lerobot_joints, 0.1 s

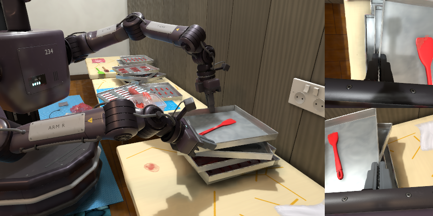R joints 62 16 -43 60 -46 -16 59, 757 6 135, 61 62 -49, 65 -75 -14, 3. L joints 113 20 -130 50 -66 30 -16, 694 270 135, 22 0 -98, 64 -75 14, 2. Torso joints 145. Camera 868 -559 481, -39 84 -38, 91 42 0
{"right_j1.pos": 61.5, "right_j2.pos": 16.0, "right_j3.pos": -42.6, "right_j4.pos": 60.2, "right_j5.pos": -45.9, "right_j6.pos": -15.9, "right_j7.pos": 59.2, "right_grip.pos": 2, "left_j1.pos": 112.8, "left_j2.pos": 20.2, "left_j3.pos": -130.3, "left_j4.pos": 50.0, "left_j5.pos": -66.3, "left_j6.pos": 30.2, "left_j7.pos": -16.1, "left_grip.pos": 2, "t1.pos": 144.7}

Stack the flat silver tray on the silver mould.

{"right_j1.pos": 61.5, "right_j2.pos": 16.0, "right_j3.pos": -42.7, "right_j4.pos": 60.3, "right_j5.pos": -45.8, "right_j6.pos": -16.4, "right_j7.pos": 59.3, "right_grip.pos": 0, "left_j1.pos": 112.7, "left_j2.pos": 19.8, "left_j3.pos": -130.6, "left_j4.pos": 49.7, "left_j5.pos": -66.4, "left_j6.pos": 29.9, "left_j7.pos": -16.2, "left_grip.pos": 0, "t1.pos": 144.8}
